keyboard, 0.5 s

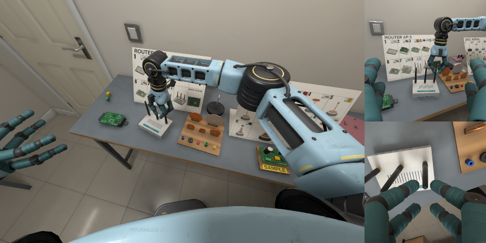R -93 457 376, -5 100 -7, 79 0 -61, 13, tips 19 -15 132, 19 14 131, -19 14 131, -19 -14 131. L -339 276 168, 60 7 80, 80 -7 -59, 112, tips 19 66 131, 19 -66 131, -19 -66 131, -19 66 131. Base. Camera 1456, 0 81 58, 100 0 0

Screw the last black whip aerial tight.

R> d17 r1 w2 q60
